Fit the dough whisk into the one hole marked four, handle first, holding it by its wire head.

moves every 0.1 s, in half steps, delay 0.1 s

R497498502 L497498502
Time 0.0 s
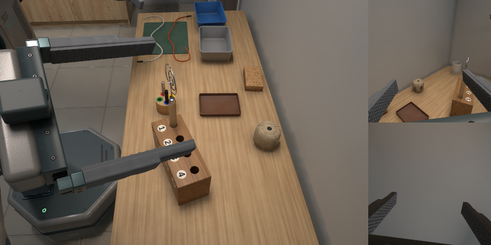C551 R495561309587523543466466588128e411626276 L482602440566519427430481432128e428644553

R498508517497494499500
R502524540495486498500
R506546568490474499500
R508562592486466496500
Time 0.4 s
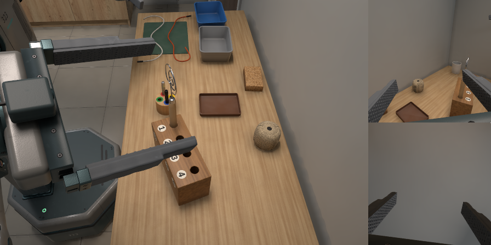C551 R495564313585523547461468586128e412629277 L482602440566519427430481432128e428644553

R507570604482460496500
R506570609477456497500
R504566605474456499500
R502560602472456499500
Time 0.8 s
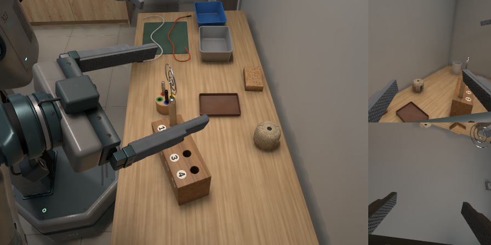C551 R497575329573528562442478579128e415634280 L482602440566519427430481432128e428644553

R499556597470458500500
R498550591469458501500
R497546584466460501500e521458497
R495540576466462501500
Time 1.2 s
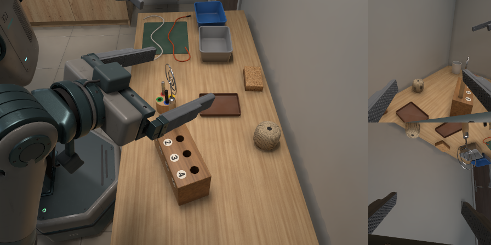C551 R497584343559539571426490567128e418630279 L482602440566519427430481432128e428644553

R493534570466462501500
R493530566464464502500
R492528559463464503500
R492526555463466503500
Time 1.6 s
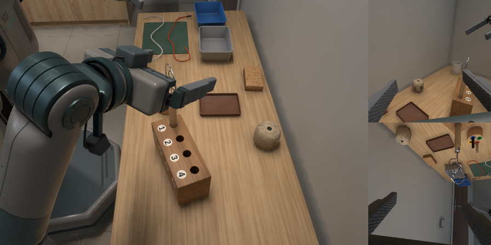C551 R496590355542556572413502549128e423621280 L482602440566519427430481431128e428644553

R492522551463466503500
R491520549463466503500e584464547
R491516546461466504500e579458547
R489514543461468504500e571448545
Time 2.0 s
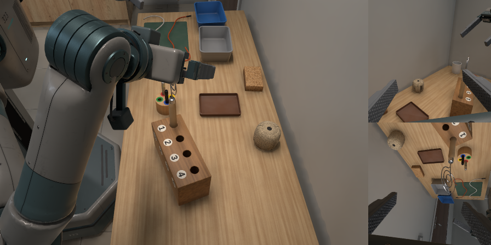C551 R495593361530568567406508534128e435616287 L482602440566519427430481432128e428644553

R489512538461468504500e562442541
R487512535461468504500e557440541
R488512532461468504500e556438542
R489512529458468503500e552440544 L498498501e500502500
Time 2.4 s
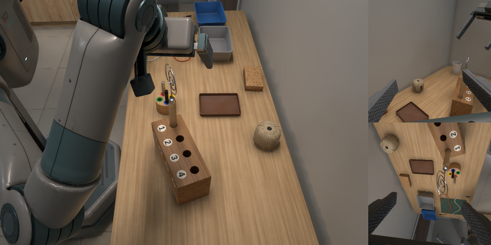C551 R494595367518581555402512515128e444607293 L482602440566519427430481432128e428644553

R488510527458468503500e548440544
R490510526458468503500e542436543
R489508525461468504500e537432541
R489508522461468504500e523420533
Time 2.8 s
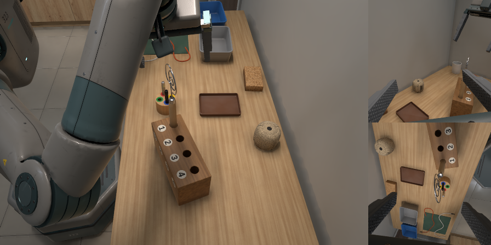C551 R493598370509592538401511495128e450597299 L482602440566519427430481432128e428644552

R488508520461470504500e519414533
R487508518458470503500e510408531
R489508518460470502500e510410534
R491508517462472501500e505410534
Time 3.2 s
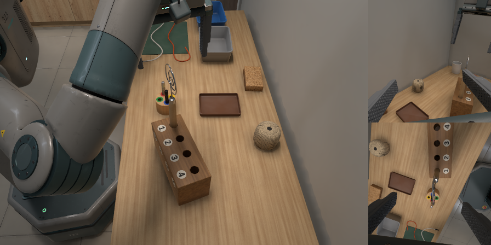C551 R491599373502598518403506477128e452583304 L482602440566519427430481432128e428644552

R491506512466474501500e505422534
R491506509471478502500e506438531
R494502506480486502500e505456525
hold
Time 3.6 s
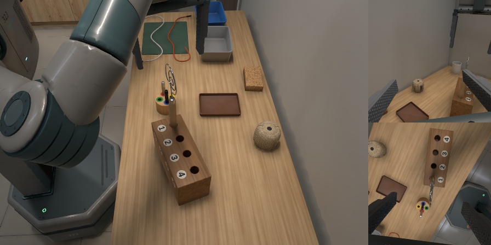C551 R490601375500600502407501464128e453573309 L482602440566519427430481432128e428644552

hold
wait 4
R497498502
R495496503
hold
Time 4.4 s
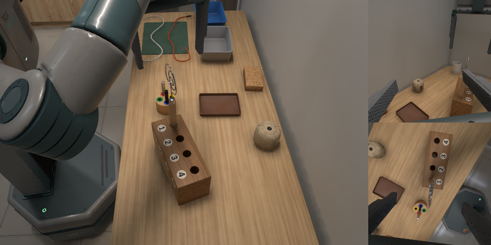C551 R490601375500600500407500463128e453571309 L482602440566519427430481432128e428644552

hold
hold
R497502502499498498460
R496526497499498498460e492500491
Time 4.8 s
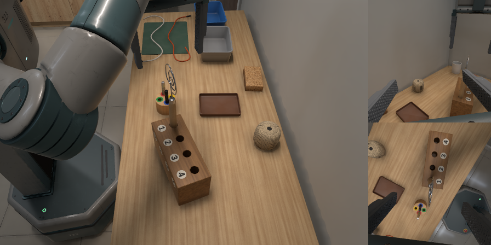C551 R490600375500600500407500463111e453571309 L482602440566519427430481432128e428644552

R496554493499498498460e482500480
R498576492500498500473e476498474
R498584492e474496473
R498578497e482502480
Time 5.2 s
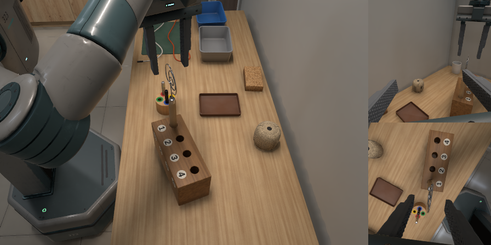C551 R490610374500600500407500462060e450571305 L482602440566519427430481432128e428644552

R497564499500500500500
R496542500
hold
hold
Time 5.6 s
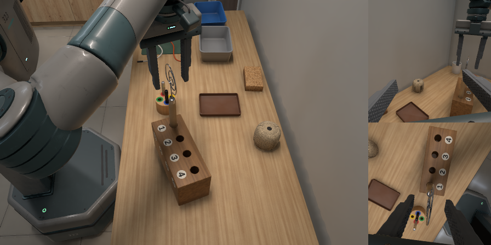C551 R490619374500600500407500462060e448572303 L482602440566519427430481432128e428644552

hold
hold
R498498501500500500460
R498498501500500500460
R498498501500500500460
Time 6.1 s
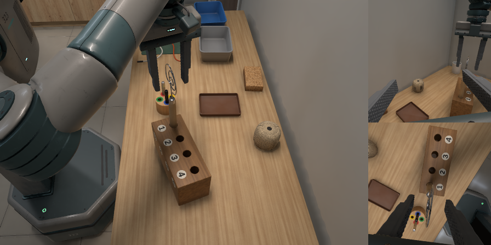C551 R490619374500600500407500462022e448572303 L482602440566519427430481432128e428644552

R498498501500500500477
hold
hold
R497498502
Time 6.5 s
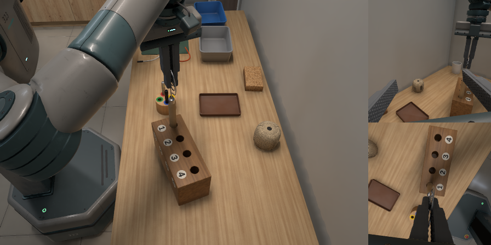C551 R490619374500600500407500462005e448572303 L482602440566519427430481432128e428644552

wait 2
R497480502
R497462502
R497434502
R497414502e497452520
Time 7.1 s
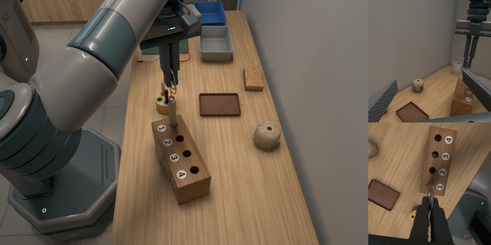C551 R490616374500600500407500462006e448571304 L482602440566519427430481432128e428644552

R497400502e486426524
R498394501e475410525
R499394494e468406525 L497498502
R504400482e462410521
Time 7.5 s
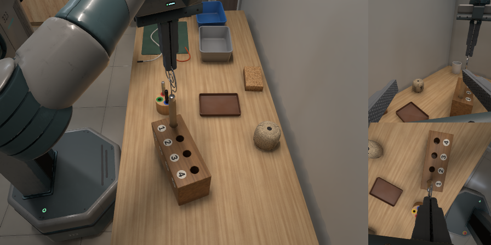C551 R490602374500600500407500462002e445559307 L482602440566519427430481432128e428644552

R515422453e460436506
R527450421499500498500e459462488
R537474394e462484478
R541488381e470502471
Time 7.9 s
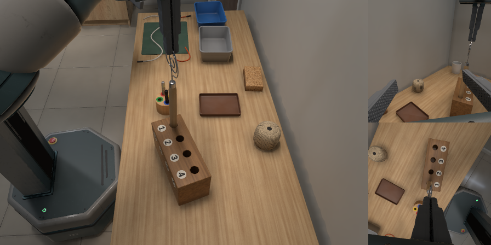C551 R493591367500600500407500462002e438551306 L482602440566519427430481432128e428644553

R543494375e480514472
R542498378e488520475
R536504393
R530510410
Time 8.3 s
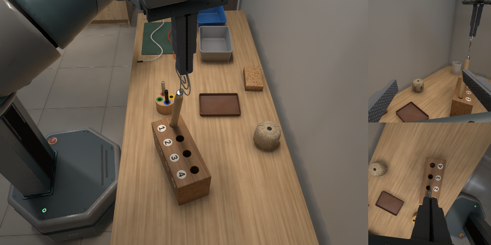C551 R501590346500600501407500462002e435553301 L482602440566519427430481432128e428644552

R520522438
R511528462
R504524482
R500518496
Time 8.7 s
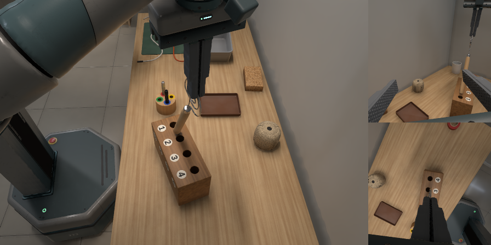C551 R504592338500600500407500462002e434556299 L482602440566519427430481432128e428644552

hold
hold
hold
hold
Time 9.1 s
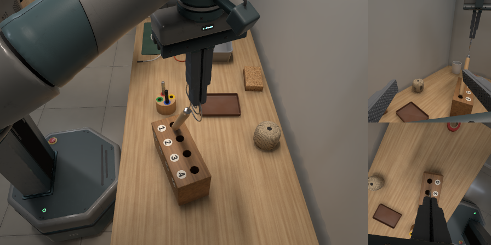C551 R504594337500600500407500462002e434557298 L482602440566519427430481432128e428644553

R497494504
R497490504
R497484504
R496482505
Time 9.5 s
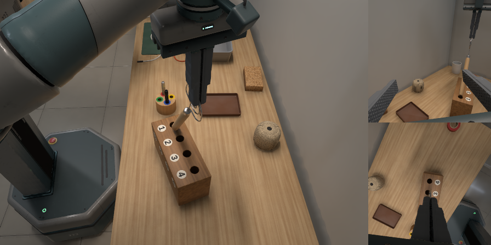C551 R504594337500600500407500462002e435557299 L482602440566519427430481432128e428644553

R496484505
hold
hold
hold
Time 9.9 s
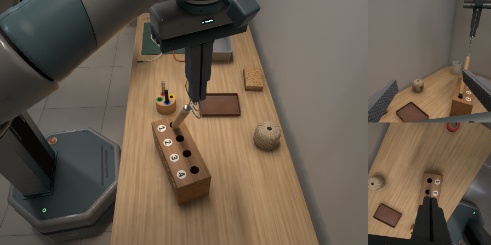C551 R504592338500600499407500462002e435556299 L482602440566519427430481432128e428644553

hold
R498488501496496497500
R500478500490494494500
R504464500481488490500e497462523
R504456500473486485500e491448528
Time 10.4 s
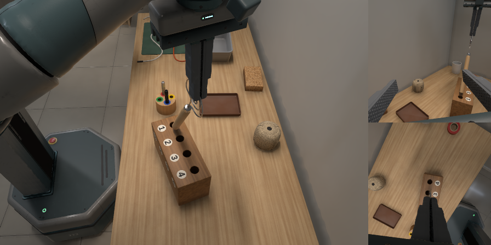C551 R504590337503600496409501460002e434554300 L482602440566519427430481432128e428644553

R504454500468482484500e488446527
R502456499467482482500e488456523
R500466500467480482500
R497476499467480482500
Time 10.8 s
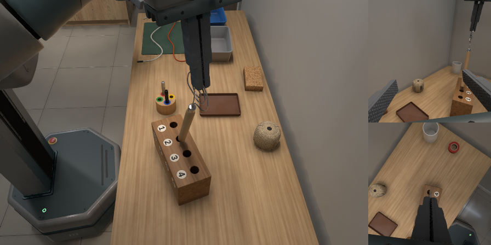C551 R505584337513597479413501451002e432547303 L482602440566519427430481432128e428644553

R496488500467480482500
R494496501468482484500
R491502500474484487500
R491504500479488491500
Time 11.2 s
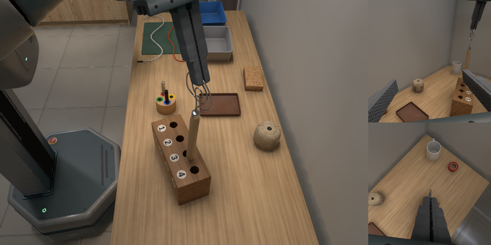C551 R505583337525590465418500442002e430546303 L482602440566519427430481432128e428644552

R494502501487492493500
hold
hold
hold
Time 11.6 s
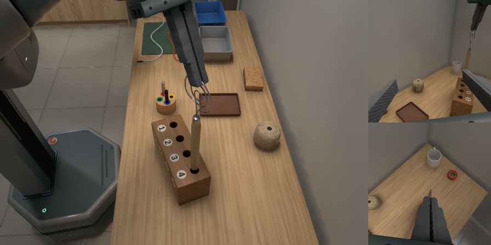C551 R505584337529588461420499439002e429546302 L482602440566519427430481432128e428644552

hold
R496502500
R496508500497500499500
R496516500
R497522499
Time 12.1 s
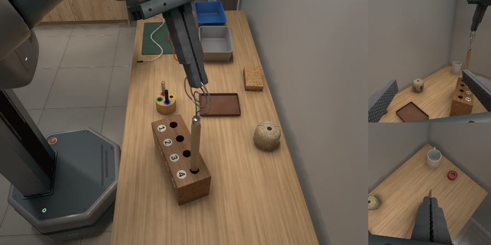C551 R505585336529587461420499439002e429546302 L482602440566519427430481432128e428644552

R497528499
R497536499
R497550502e506518490
R497562502e508522489
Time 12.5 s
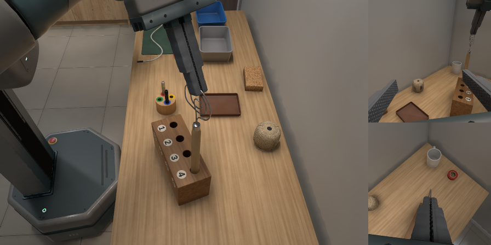C551 R505590336529587460420499440002e430549300 L482602440566519427430481432128e428644552

R497572502e508524489
R497574502
R497568502
R497558502
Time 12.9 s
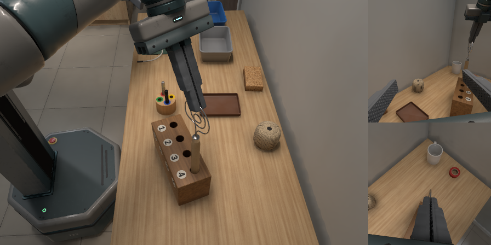C551 R505602336529587460420499440002e431553298 L482602440566519427430481432128e428644553

R497544502
R497530502
R497518502
hold
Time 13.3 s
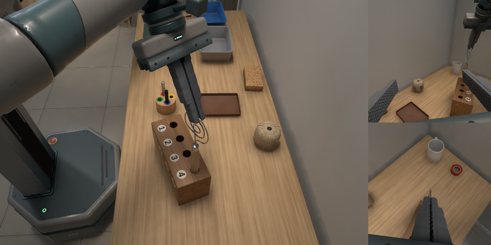C551 R505608336529587460420499439002e432555297 L482602440566519427430481432128e428644552

hold
hold
hold
R498500501500500500540
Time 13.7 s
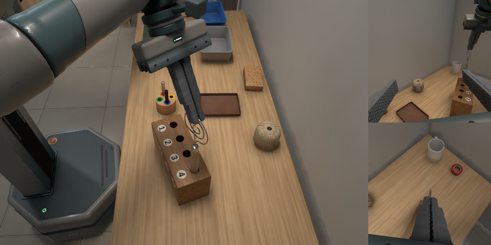C551 R504608336529587460420499439002e432556297 L482602440566519427430481432128e428644552

R498500501500500500540
R498498501500500500540
R497496502502500499540
R497496502502500499540
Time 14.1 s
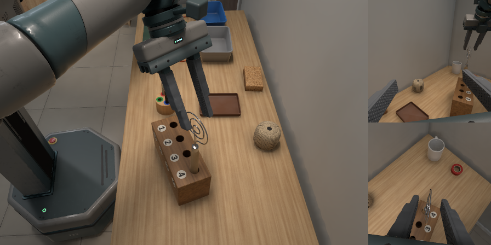C551 R505609336529587460420499439083e432556297 L482602440566519427430481432128e428644552

R497496502500500500540
R498498501500500500540
R498498501500500500516
hold
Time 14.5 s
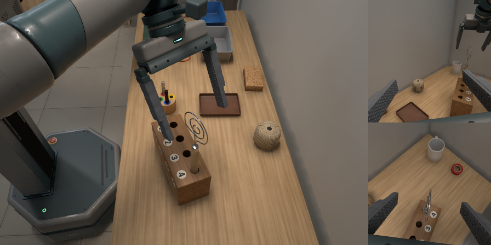C551 R505609336529587461420499439128e432556297 L482602440566519427430481432128e428644552

hold
R497496502
hold
R496492505
R494488506
R491476512
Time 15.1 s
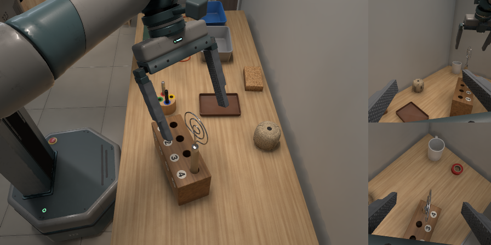C551 R504608336529587461420499439128e431556297 L482602440566519427430481432128e428644552

R486462517
R481444527
R474426535e498456529
R470418540e495448532
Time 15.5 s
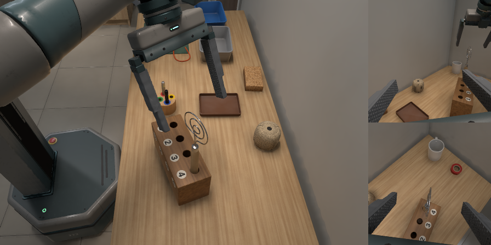C551 R502601339529587461420499439128e431552299 L482602440566519427430481432128e428644552

R470416540
R473426533
R479440528
R485460518
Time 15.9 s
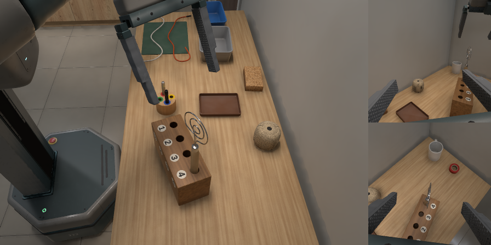C551 R498589345529587461420499439128e430545303 L482602440566519427430481432128e428644552

R491476512
hold
hold
hold
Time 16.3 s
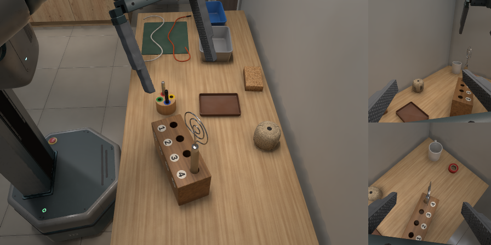C551 R497587346529587461420499439128e430543304 L482602440566519427430481432128e428644552

hold
hold
hold
hold
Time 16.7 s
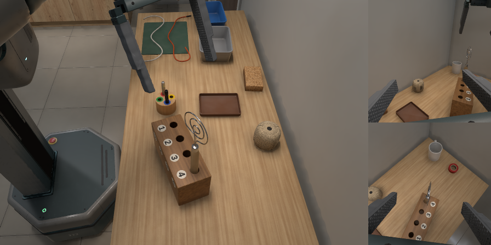C551 R497587346529587461420499439128e430543304 L482602440566519427430481432128e428644552

hold
hold
hold
hold
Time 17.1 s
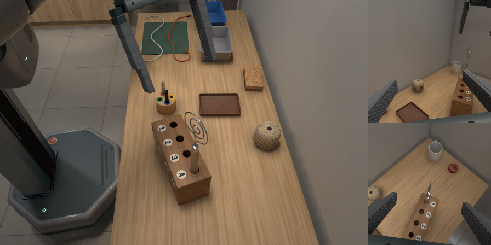C551 R497587346529587461420499439128e430543304 L482602440566519427430481432128e428644552

done
